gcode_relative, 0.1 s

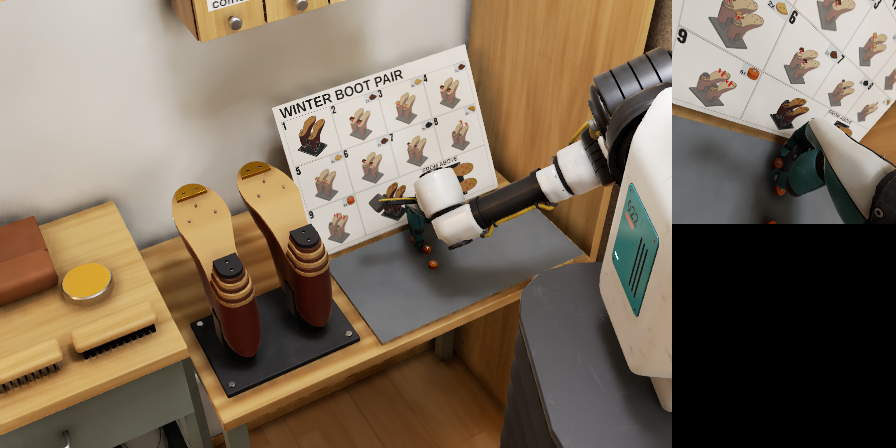R 200 -610 766, 0 0 -100, 8 -100 0, 12, tips 15 28 125, 15 66 126, 6 43 74, -10 40 66, -21 39 59. Base. Camera 368 581 1912, -1 -73 -68, -100 6 -4

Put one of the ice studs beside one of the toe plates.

G91 G1 X0.7 Y0.8 Z-1.0 A0.0 B0.0 C0.0 S5.8
M100 (thumb) 0.0 -2.9 1.0
M100 (index) 0.0 0.8 1.0
M100 (middle) 0.0 0.0 2.0
M100 (ring) 0.0 -0.1 1.6
